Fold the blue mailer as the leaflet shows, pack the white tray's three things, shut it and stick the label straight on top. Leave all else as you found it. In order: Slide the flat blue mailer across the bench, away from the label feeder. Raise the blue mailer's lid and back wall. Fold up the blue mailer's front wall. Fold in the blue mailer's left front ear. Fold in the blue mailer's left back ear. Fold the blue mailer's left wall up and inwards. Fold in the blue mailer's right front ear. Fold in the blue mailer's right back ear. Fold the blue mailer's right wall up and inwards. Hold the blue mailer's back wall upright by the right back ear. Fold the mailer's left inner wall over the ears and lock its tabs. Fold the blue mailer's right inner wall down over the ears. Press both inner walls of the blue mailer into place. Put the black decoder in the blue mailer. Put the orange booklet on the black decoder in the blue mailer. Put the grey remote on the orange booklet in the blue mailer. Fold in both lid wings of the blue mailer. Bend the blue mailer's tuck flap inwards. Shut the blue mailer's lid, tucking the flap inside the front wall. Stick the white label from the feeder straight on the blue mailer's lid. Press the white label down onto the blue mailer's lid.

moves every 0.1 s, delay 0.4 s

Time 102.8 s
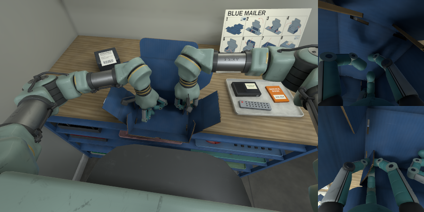C556 R526629337507600505416503554000t500490647i506504646m494505646e587557311 L490638335518598497435514575010t500500646i516490608m483490608e412585319 E507555

R499505498t500511494i495492495m504492496 Lt500516507
R499510498500500500500t500510495i497494497m502494498
R499515498t500509496i498495498m501495499 Lt500515507
R500518499501500500500t500507496i498496498m500496499
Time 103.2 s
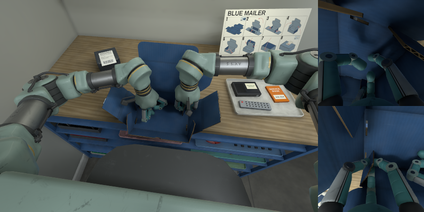C556 R525629336506600507416501555000t500490648i506504647m494505646e588558311 L490638335518598497435514575010t500500646i516490608m483490608e412585319 E507555

R501521499501500500500t500507497m500497499e500521497
R501524500501500500500t500506497i499497499m500497499e500525496 L498500500
R501523500501500500500e501525495 L498477500
R501521499501500500500t500505498e501523495 L495450499499499500500t500514507
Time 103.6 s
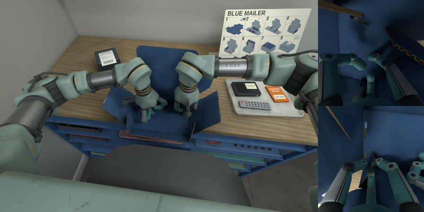C556 R525631336506600507417501555001t500490647i507504646m494505646e587560311 L491638335518598498435514575010t500500646i516490608m483490608e412585319 E507555

R501516499501500500500i499497499m500497499 L485428496497496496500t500510505
Rt500504499i498498499m502498499 L472419492494492492500t500492497
L454425488490486486500t500487494
L439436484487481482500
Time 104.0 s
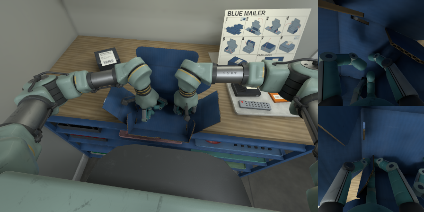C556 R525637336506599509417500555002t500490647i507505647m493505646e588566310 L490636335517598497435514574016t500510651i516490608m483490608e412582320 E507555

L426455479485478477500t500494497
L418473474483477473500
L416491470483477470500e406495394
L417502467484478470500e413473384
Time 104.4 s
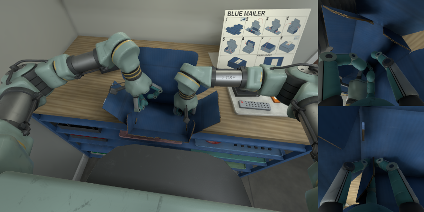C556 R525638336506599510417499556002t500491647i506505646m493506647e587567310 L482613333527596494430524567013t500504649i516490608m483490608e398573316 E507555

L422508468485479470500e429450389
L426510470486479472500
L437509476488481476500
L457506486493486484500
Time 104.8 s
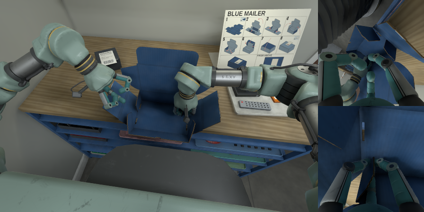C556 R525638336506599509417500556002t500491647i506505646m493506647e588567310 L462604326551585488427551546010t500500647i516490608m483490608e376575296 E507555

hold
hold
L498499500499499499500
L500499499
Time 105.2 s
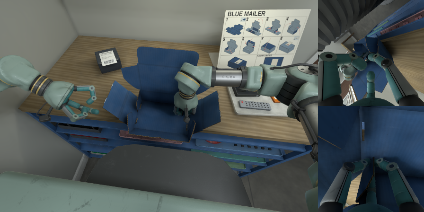C556 R526638336506599510417500556002t500491647i506505646m493506647e588567311 L439607316577563489440577521010t500500647i516490608m483490608e357558264 E507555

hold
hold
R501511499499499502500
R501511500497499503500 L501499500
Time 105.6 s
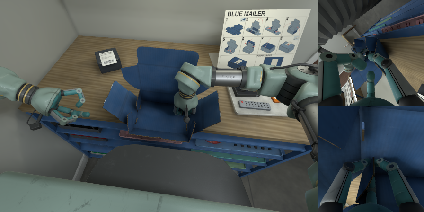C556 R526638336506599509417500556002t500491647i506505646m493506647e588567310 L433608315582557493444582515010t500500647i516490608m483490608e356552260 E507555

R502510500496500503500
R502510500495500503500
R502510500496500503500
hold
hold
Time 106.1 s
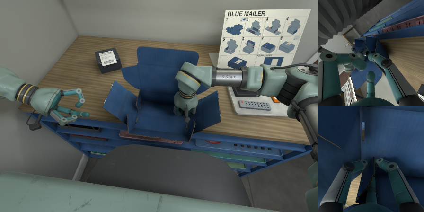C556 R526638336505599509417500555002t500491647i506506646m493506647e589567310 L433608315582557493444582515010t500500647i516490608m483490608e356552260 E507555

hold
hold
Lt500504502i501500504m499500504
Lt500524507i508495521m492496521
